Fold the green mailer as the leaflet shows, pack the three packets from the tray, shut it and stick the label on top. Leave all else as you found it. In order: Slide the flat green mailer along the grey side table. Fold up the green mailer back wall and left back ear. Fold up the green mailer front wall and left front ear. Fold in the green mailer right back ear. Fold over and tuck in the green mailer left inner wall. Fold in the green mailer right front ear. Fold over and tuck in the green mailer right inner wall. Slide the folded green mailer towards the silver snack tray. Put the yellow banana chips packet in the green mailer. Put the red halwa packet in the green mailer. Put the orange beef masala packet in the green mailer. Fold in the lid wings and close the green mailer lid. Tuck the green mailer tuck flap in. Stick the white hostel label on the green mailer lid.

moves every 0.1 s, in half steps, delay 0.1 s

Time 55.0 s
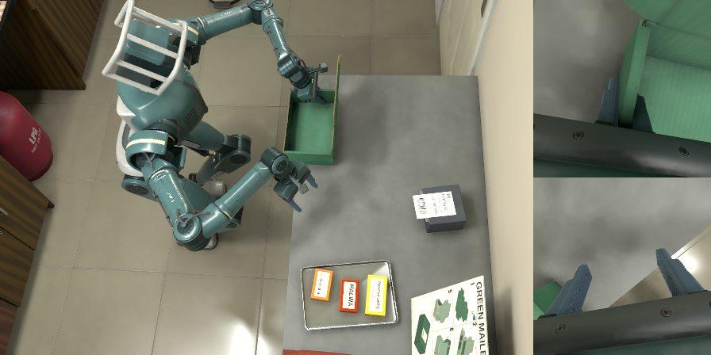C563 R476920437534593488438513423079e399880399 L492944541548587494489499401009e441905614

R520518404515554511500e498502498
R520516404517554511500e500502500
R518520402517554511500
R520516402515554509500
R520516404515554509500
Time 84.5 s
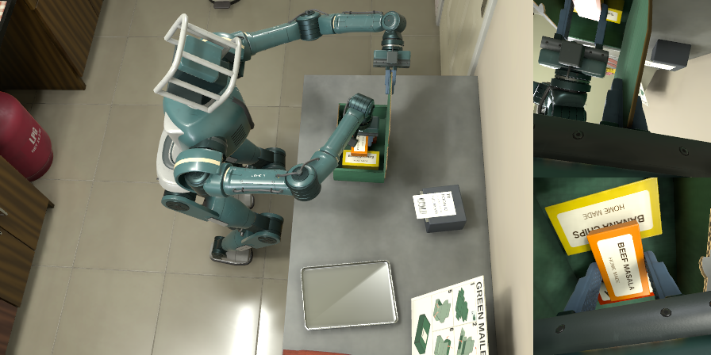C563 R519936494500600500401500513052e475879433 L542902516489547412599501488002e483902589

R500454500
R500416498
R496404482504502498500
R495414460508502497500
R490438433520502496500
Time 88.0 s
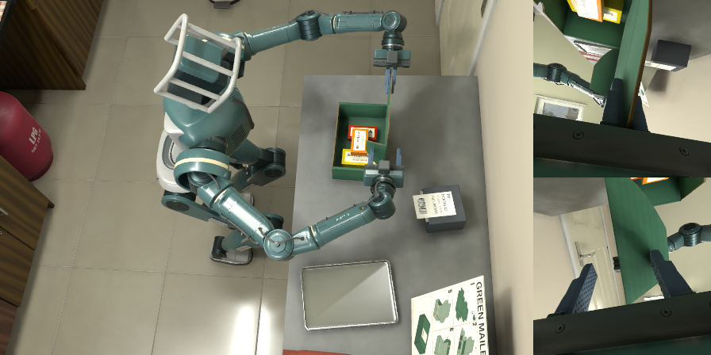C563 R535901467514531594401505513066e457901395 L542902516489547413599501488002e483902589

R504500522500500500460
R504500528500500500460
R504500524500500500460
R503500516500502500460
R503498508500502500467
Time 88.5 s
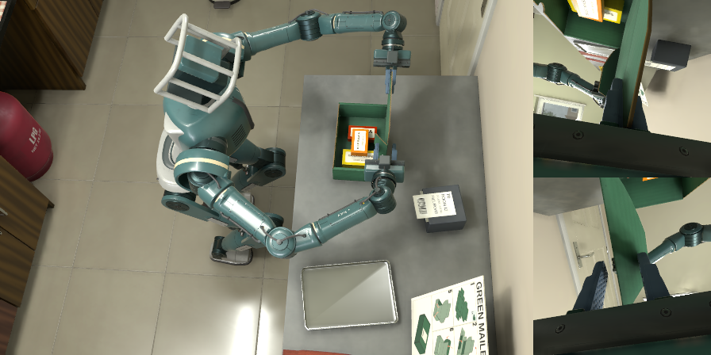C563 R536901471513531594401505513033e459901397 L542902516489547413599501488002e483902589

R500498502
hold
hold
hold
L500500502500498502540
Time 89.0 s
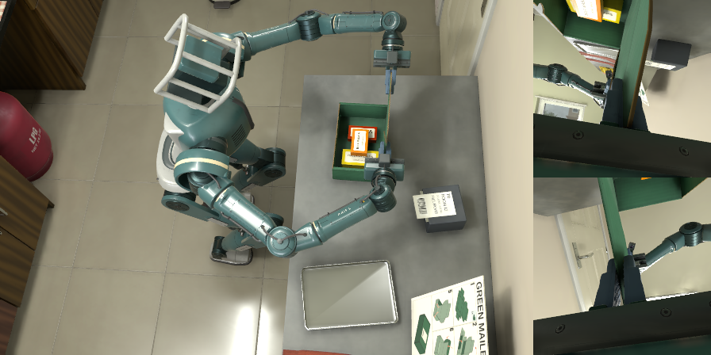C563 R536901472513531594401504512006e459901397 L542902516489547413599500488002e483902589

L499500510500498502540
L495500537504494502540
L491500563508492499540
L490500577510490497540
L486500573508492497540
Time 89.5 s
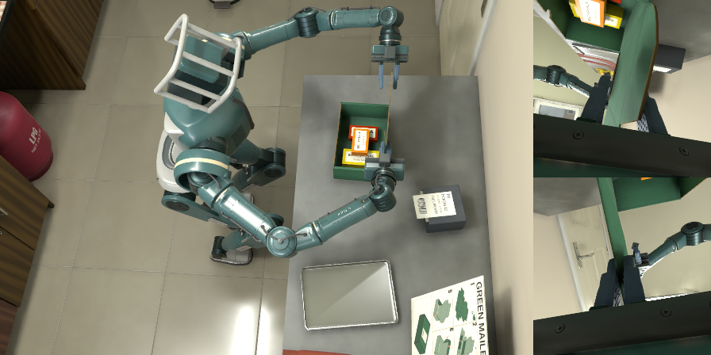C563 R536901472514531594401504513006e459901397 L541902523492550414600501491036e480902594

L472504547506494499500
L455508516
L444510497e468512545
L439506491
L440506475
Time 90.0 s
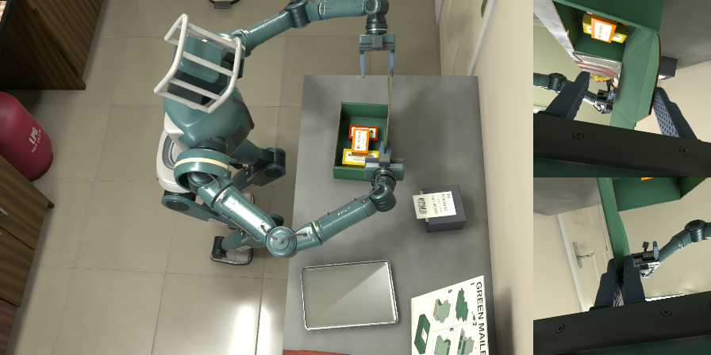C563 R536901472513531594401505513006e459901397 L533903533497553415600499496076e472905607

L446504460
L461504447
R500500500500504498500 L473504446
R486502503496502482500 L475508466
R470504507495502464500 L473516490
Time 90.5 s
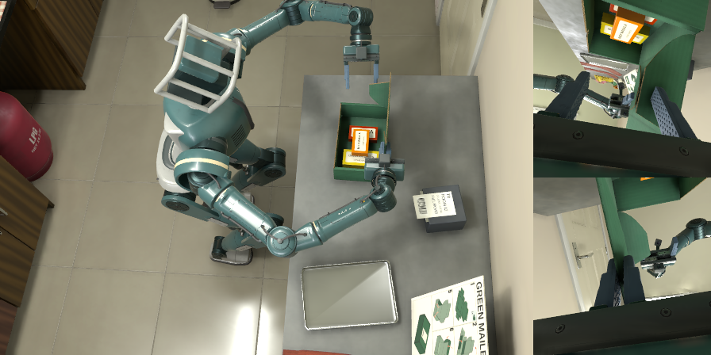C563 R536901472513531594401505512006e459901397 L521904523497554416600500496076e470907611

R459508510494500452500 L468524505
R457512510492500449500 L466530505
R456518508491498447500 L466536505
R456524508491498447500e451520466 L470540505
R458528508492498449500 L474542504
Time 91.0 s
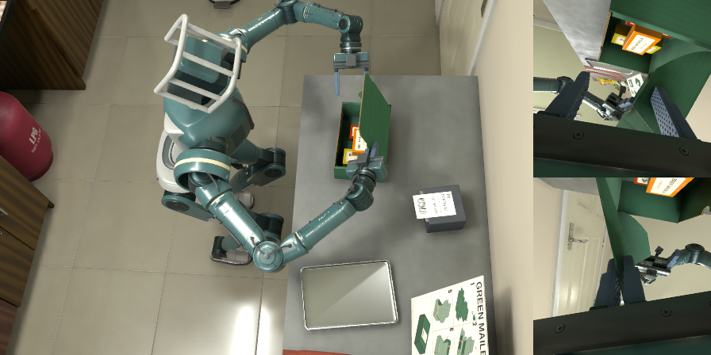C563 R526903473527528592411545512006e448906387 L513911522497553416600500496076e464910616

R464526507494498454500 L478540504
R478518504495496470500 L486526501
R492506503
hold
hold
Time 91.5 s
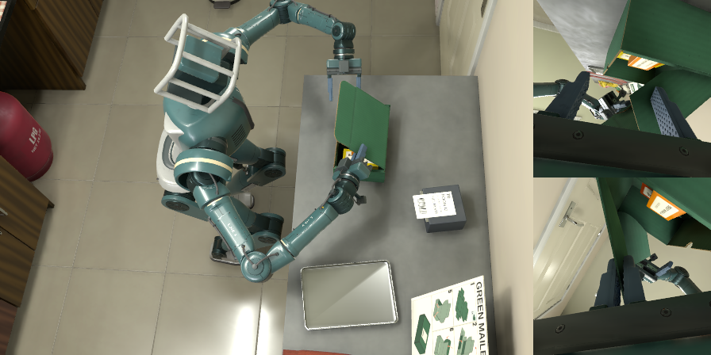C563 R519908474535523591430571509006e440910382 L508919523496553416600500496076e459913619

L515486537508504495460
L528468570515508491460
L534442565519510488460
L533420537519510488460
L533406513521510486460
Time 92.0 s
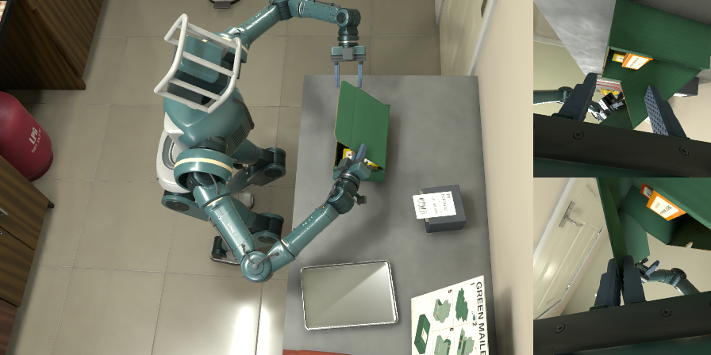C563 R519908475535523591430571508006e440910382 L513912533496561421600495491055e461908619

L530402497521508486460
L522408476519508488463
L514420455519508488500
L500452428521508488500e541440436
L486478409519508486500
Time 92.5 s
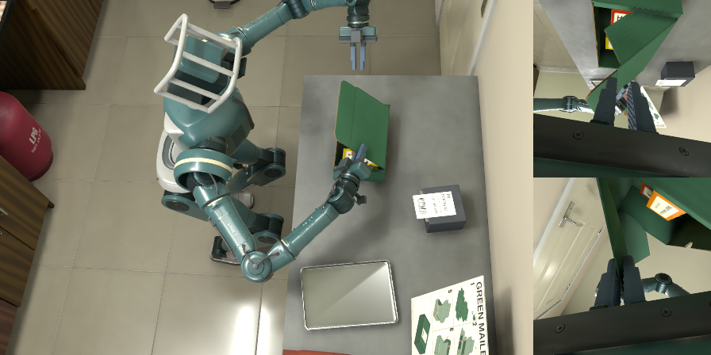C563 R519908475535524591430571508006e440910382 L520888531497574433597487481010e475892605

L477496400519508486500
L475500398519508488500
L477500398519508488500
L477500400519508488500
L475502400519510486500
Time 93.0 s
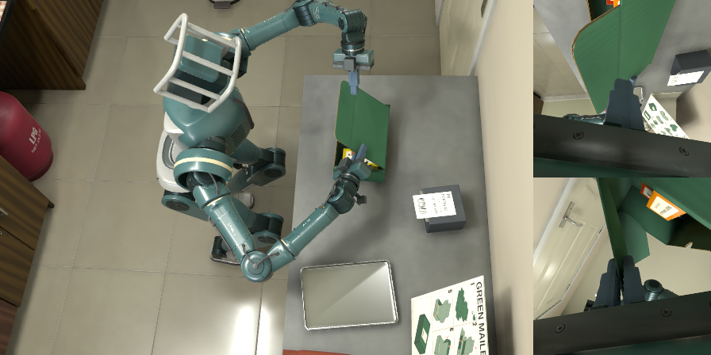C563 R519908475535524591430571508006e440909382 L515885505501585448594481471000e483882586

L474508402519510486500
L468522408517508489500e503472419
L463536419517506489500e498482434
R498500500 L456546454e501502470
R496502500502500496500 L451550488504502498500
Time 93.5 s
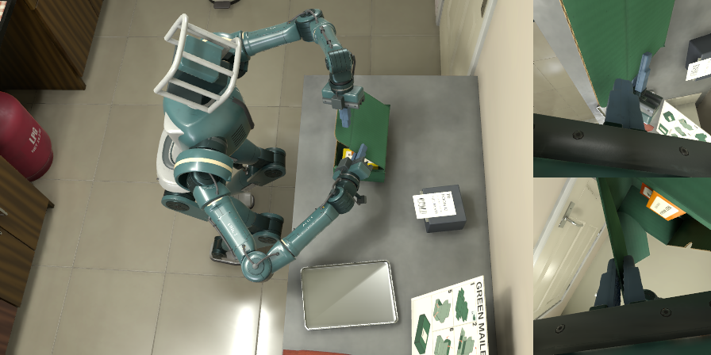C563 R519908475535524591430571508006e440910382 L507890480508593463588477460000e485874564

R496504500499500492500 L458564508500502500500
R498502498501502492500 L468578507
R500502498501502492500 L486582503
R498502498501502492500 L500578500
R498504498501502490500 L516572499
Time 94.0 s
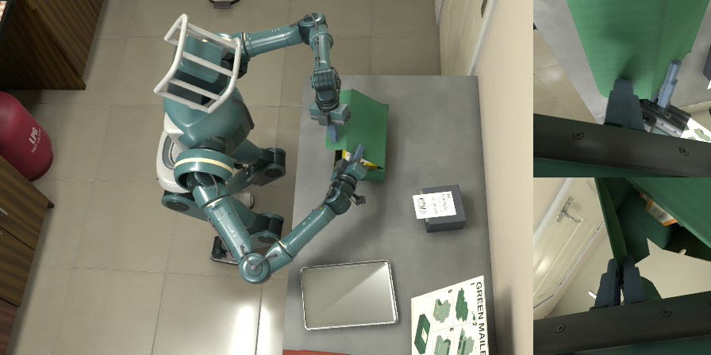C563 R517911475535522591436577506006e438912382 L499905479510593464587474459000e487882568

R496506498503504486500 L524568498
R490512501500502478500 L520558498
R482522504499500470500 L506550501
R480528504497498464500 L496546502
R480530506497496466500 L495540506e499518516
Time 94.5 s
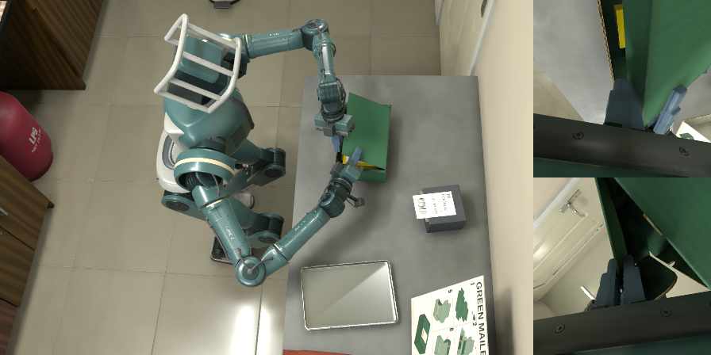C563 R516915475541517589453588505006e434916381 L501919478509593465587476458000e488890569

R484520505498496478500 L495502514e498498520
L496456522e496474520
L507426530
L517426531
L539450537
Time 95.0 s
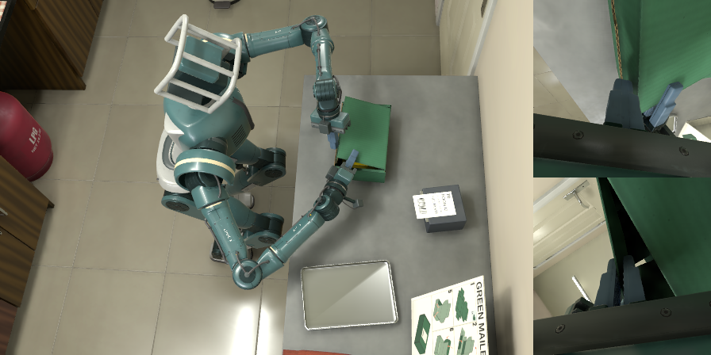C563 R514918475544512589468595503006e431921381 L499917482508593465588476458000e487888572

L554480542
R498504500 L553518538
L542540527
L525534514
hold
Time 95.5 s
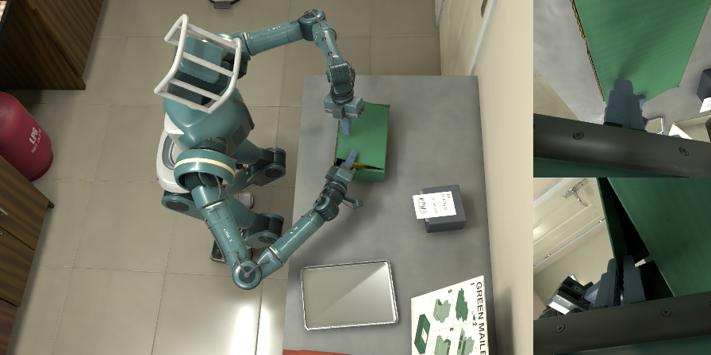C563 R513918475543512589468595503006e431921381 L510915491508593465588476458000e486888578

hold
hold
R498502498500498502532
R497502492
R496498472
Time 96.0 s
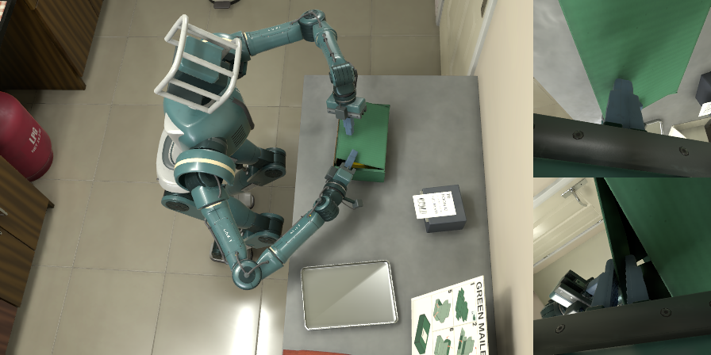C563 R513919475543512590468595502015e431921381 L511916491509593465588476458000e486889578

R494496452 L498504502
R493496444e464488483 L491526509
R493494442500502500500 L483548513
R498486432494510504500 L485552513
R507478419489520509500 L490544505
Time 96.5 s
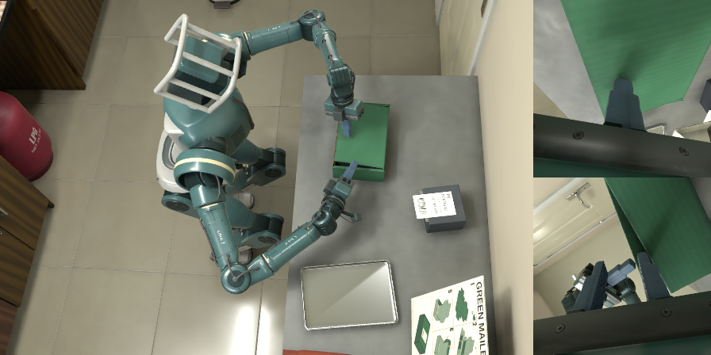C563 R511918462544513589467595502038e423919377 L509922493509593465588476458000e486892581

R523478416487524509500 L496532500
R542488422485524509500 L498520500
R561500433485524509500 L500510500
R574508444485524509500 L502502504500498502500
R580514451485524511500 L512474521503492508500
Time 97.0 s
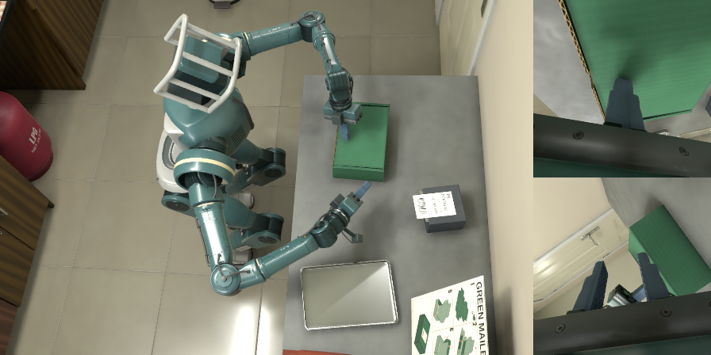C563 R521914442560528575459591498038e419909373 L508928493509593465588476458000e485896583

R580514453485526511500 L526444542505486512500
R580514453485526509500 L543436559505484514500
R580516453485524509500e554488520 L554452566507482515500
R580516453485524509500 L562468569507482515500
R575514456485524507500 L564474571507482513500
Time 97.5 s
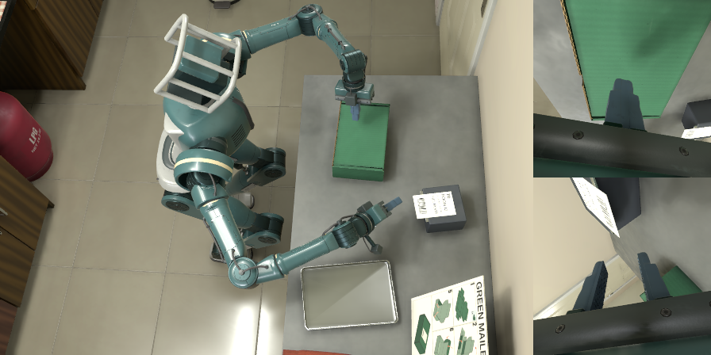C563 R543918430571543556450587496038e432908377 L518916506502595470595488470000e484890585

R548508472490516505500 L566476573507484513500
L562478567507484513500
L538486541505490508500
L513496515502496502500
hold
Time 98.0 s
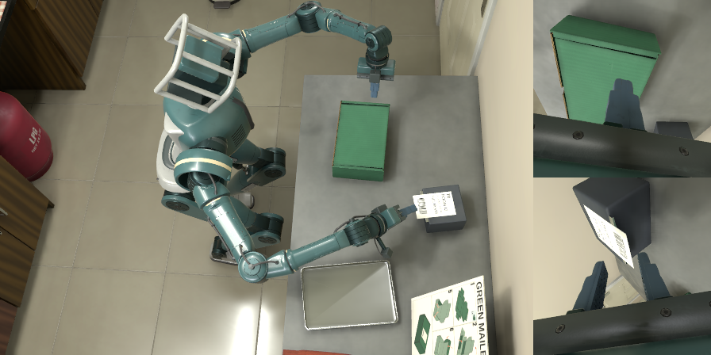C563 R551919425574548547447585497038e439906381 L531911521496597474598499481000e484885584

R500502500
hold
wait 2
R500500498
hold
hold
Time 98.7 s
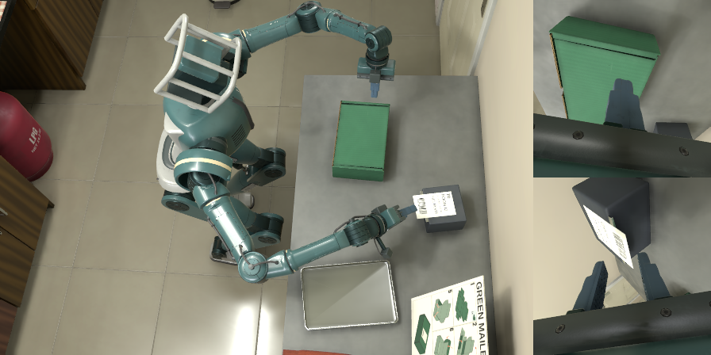C563 R551920425574548547447585497038e439907381 L532911521496597475598499481000e484886584

hold
R515510511
R530518522
R537522529 L500500500
R534520525
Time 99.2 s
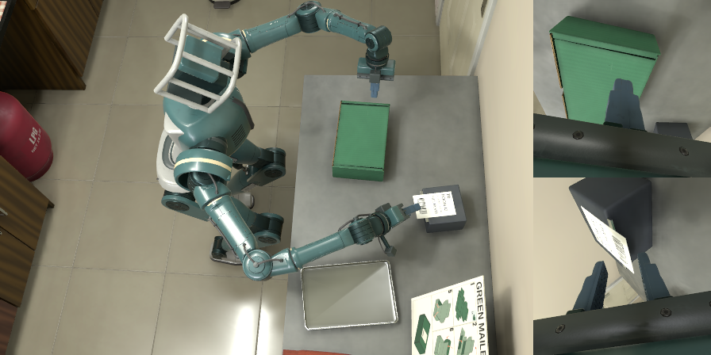C563 R555922427574548547447585497038e442908383 L532911521496597475598499481000e484886584

R521512516
hold
hold
hold
R500500500500500500462
hold
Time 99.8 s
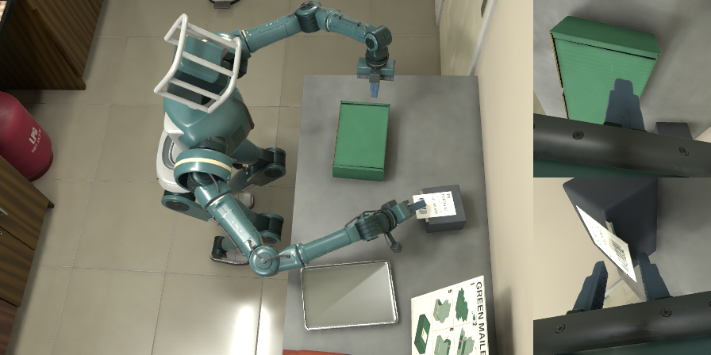C563 R559924430574548547447585497038e446909386 L531911521496597475598499481000e484885584

hold
hold
hold
hold
hold
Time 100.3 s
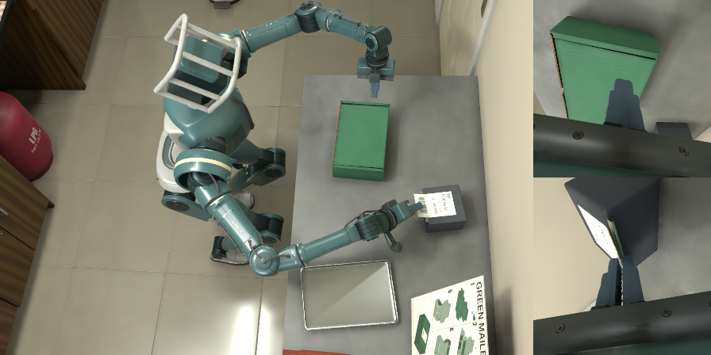C563 R559924430574548547448585497004e446909386 L531911521496597475598499481000e484885584

hold
hold
hold
hold
hold
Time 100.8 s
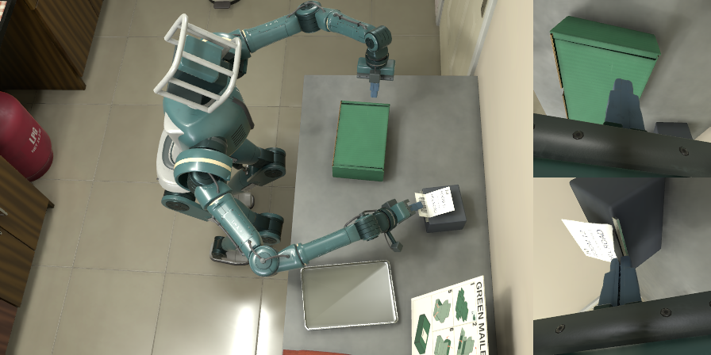C563 R559922430575546547449586497000e446909386 L531911521496597475598499481000e484886584

R496512498
R494504499
R490490499
R482462498
R476440498
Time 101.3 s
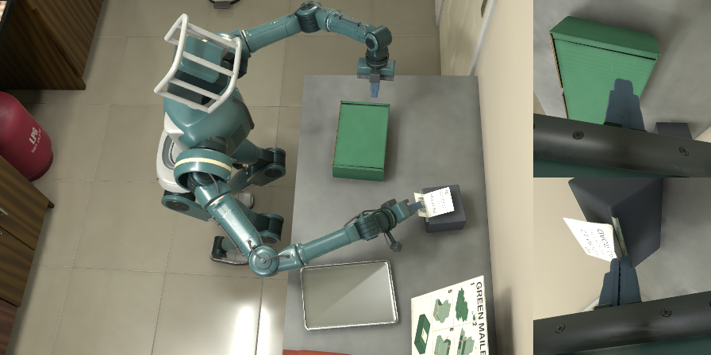C563 R558922430574547547448585497000e446908386 L531911521496597475598499481000e484886584

R482456500
R492486499
R500500500
hold
hold
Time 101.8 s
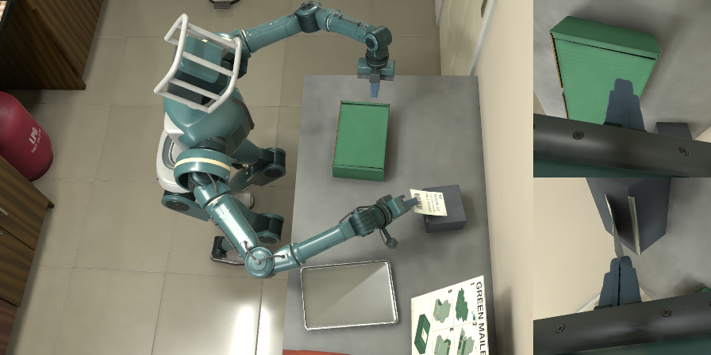C563 R555914430574548547447585497000e444905384 L531911521496597475598499481000e484885584

hold
R463482515500504502500 L500500500500500500528
R429464534501508506500
R414460553501508506500
R422472569501508508500
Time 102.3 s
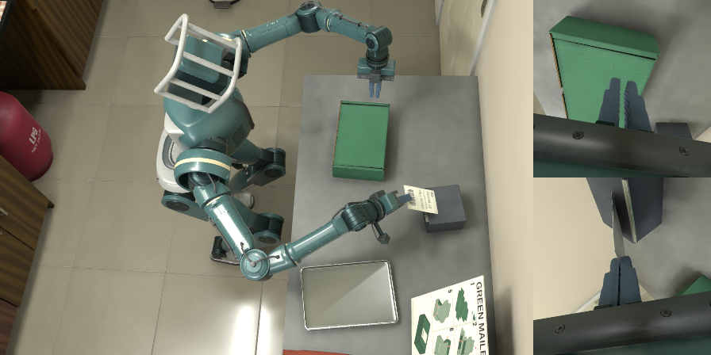C563 R547910433574549545446584498000e440902381 L531911521496597475598499481012e484885584

R431484580501508508500
R435486584501508506500
R437490588501508506500e519486508
R437490588501508508500e530482518 Le498492502
R437490588501508508500
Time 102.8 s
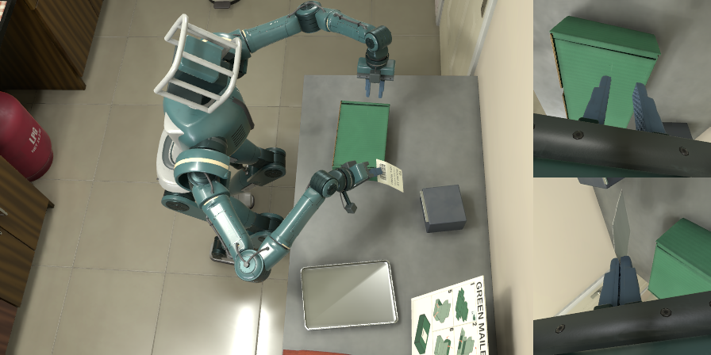C563 R529905454575554540441581503000e439898380 L531911521496597475598499481028e484886584

R439490589501508508500 L499500494
R450502593501510508500 L497510468
R460512596501510506500 L495518438
R476528596501508506500 L491522422
R488540591501506506500 L489522421
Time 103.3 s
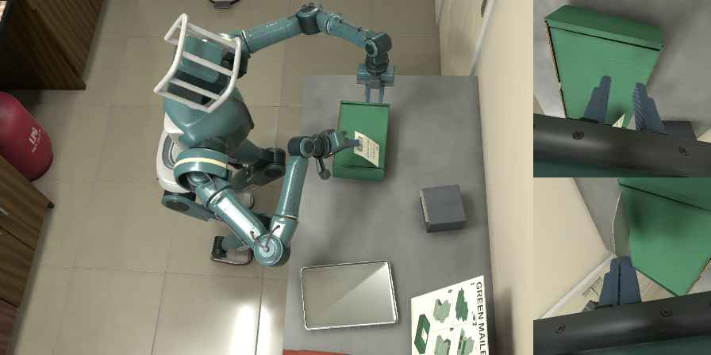C563 R515904475574558534436577507000e454895391 L531912517496597475598499481028e485885580

R487554559501504506500e540516551 L491526422
R480560524500502502500e509522513 L492530424
R480554504 L490538429
R486544501 L491546439
R492532501 L493546464
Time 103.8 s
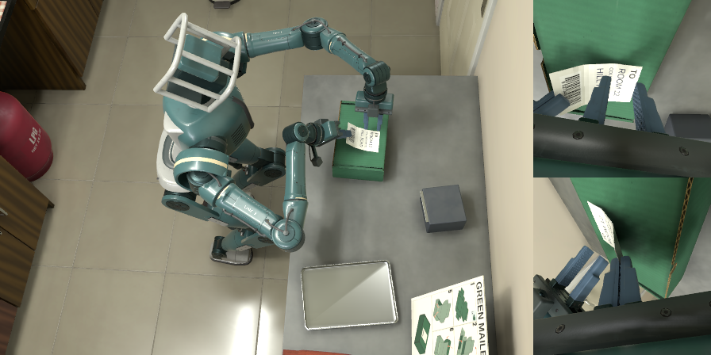C563 R510918491573561531434575510000e463899401 L528920494496597475598499481028e488887567

R496516500 L497532486
R498506500 L500520500
L502514502
hold
hold
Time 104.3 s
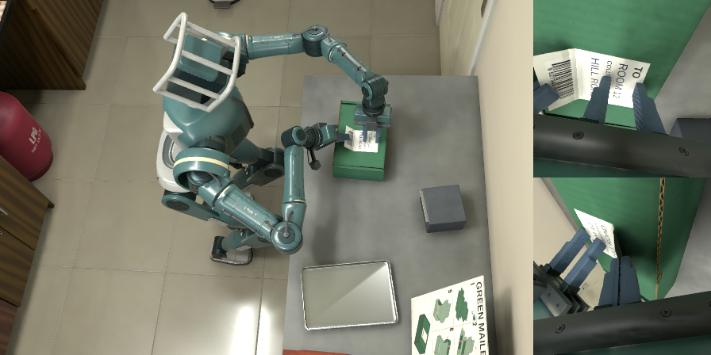C563 R509922491573560531434575510000e462902400 L527927490497597474598499481028e488891564

R500498500500500502516
R496492500
R483480493
R466468481
R467466447
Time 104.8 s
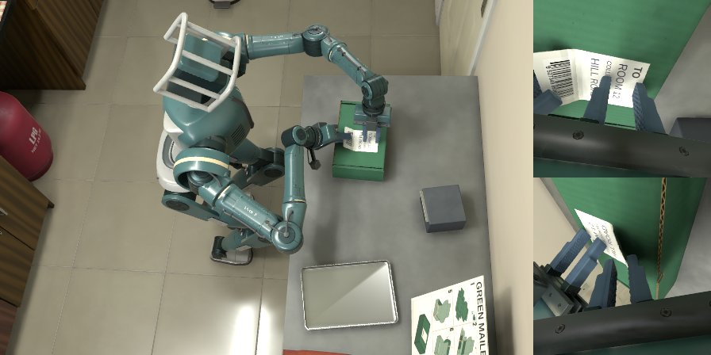C563 R508921491573561531434574510016e462901400 L527927490497597474598498481028e488891564

R481474417 L500510502
R494480402 L500494502
R504482401 L496478502
R518486402 L474478504
R528488403 L449492508
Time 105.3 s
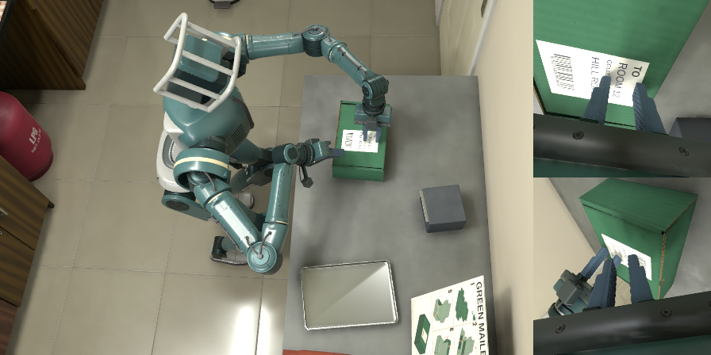C563 R503914471573561531434574510016e444898383 L527926490496597475598499481028e488890564

R536490405 L437504511
R538490404 L439506511
R538492404 L460514507
R537492411 L486522503
R523494444 L500522500
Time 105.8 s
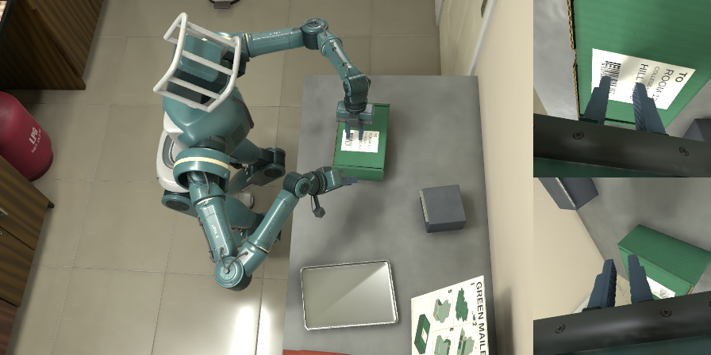C563 R512911445573561531434574510016e424896373 L514926492497597474598499482028e487892572

R508498479 L500516500500502500500
L500514500
hold
R500502500
hold
hold
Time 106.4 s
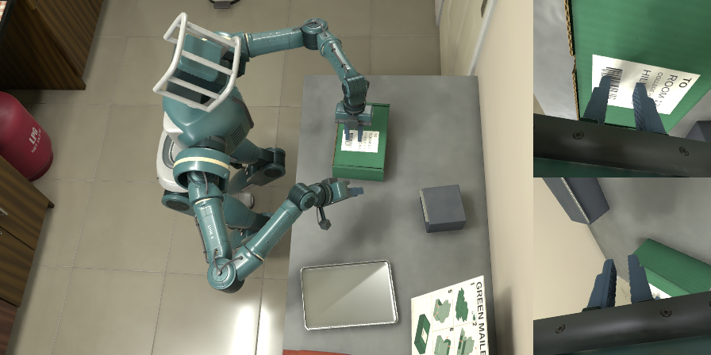C563 R514910438573561531434574510016e420896372 L514928492497597474598498481028e487894573

hold
R502498498500500500540 L503476508500506500540
R501494494500500500540 L506442520498510498540e497466512
R499490492500500500540e496490498 L514430545496512496536
R498490494500500500540 L520448571496512494500
R499492494500500500533 L525466586496514494500
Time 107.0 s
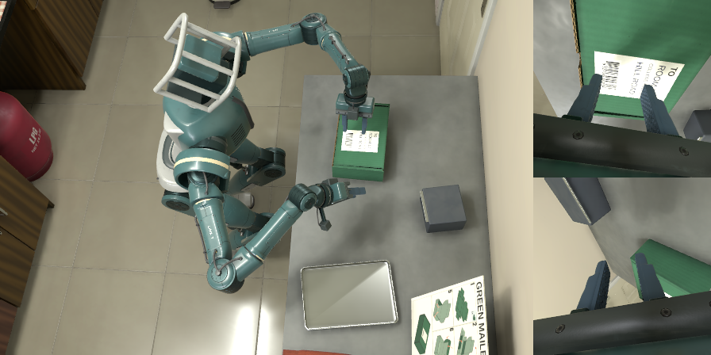C563 R514909437573561531434574510037e420895372 L515918497497596473597496475053e487889576

R499494492 L528474590496514494500
R499492492 L528476590496514494500
R499492494 L526478590496512494500
R500494496 L526480590496512496500
L526478590496512496500
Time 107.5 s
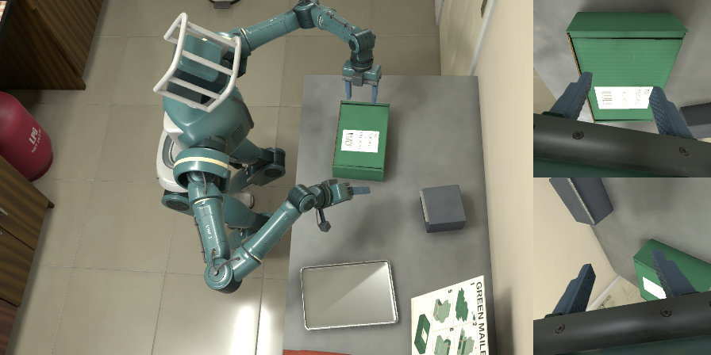C563 R514907435573561531434574510070e418894372 L522911520499595469593489464071e482889592

L528478590496512494500
L525478584498512494500
L515488553498508496500
L506496520
hold
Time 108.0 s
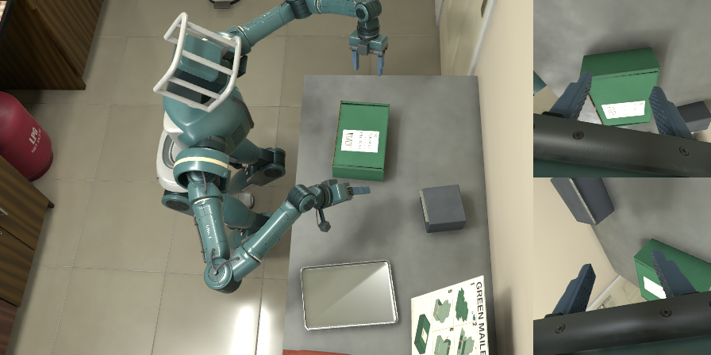C563 R514906435573561531434574510070e418894372 L528906541500594465588484455071e477888602

hold
hold
hold
hold
hold
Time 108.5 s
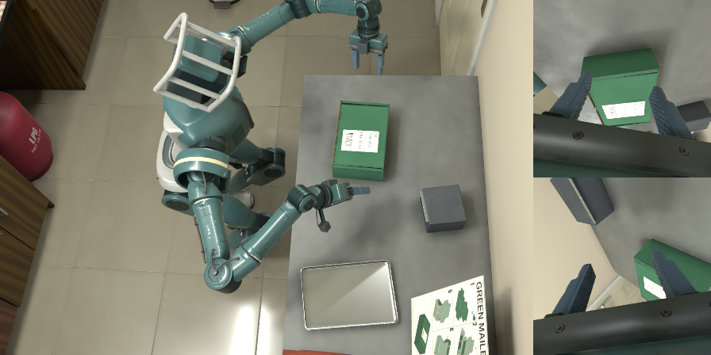C563 R514906435573561531434574510070e418894372 L528906542500594465588484455071e476889602

hold
hold
hold
hold
hold
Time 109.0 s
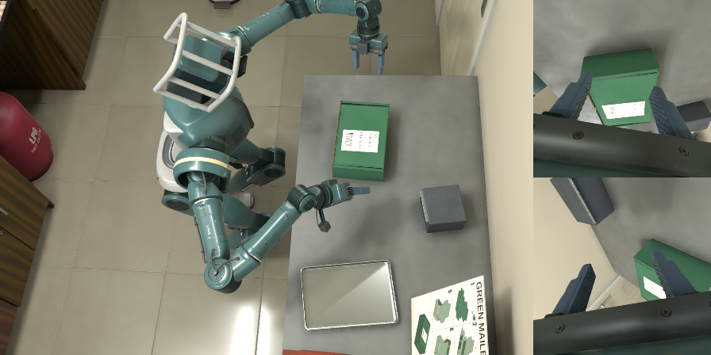C563 R514906435573561531434574510070e418894372 L528906542500594465588484455071e476889602

done
